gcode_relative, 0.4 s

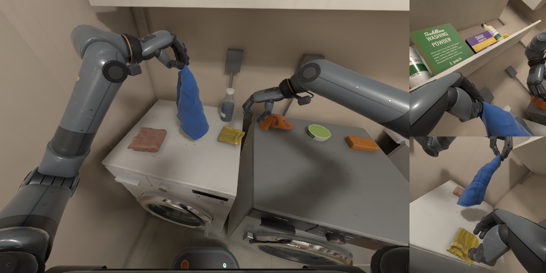R 569 -197 1024, 2 11 -99, 45 89 10, 31, tips 17 23 124, 26 71 125, 6 71 124, -15 71 121. L 602 71 1213, 47 -49 -74, -52 52 -68, 0, tips 16 -45 121, 24 -57 124, 6 -55 124, -13 -52 121. Base. Head 0 46. Camera 131 0 1365, 70 0 -72, 0 -100 0

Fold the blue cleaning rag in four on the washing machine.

G4 P0
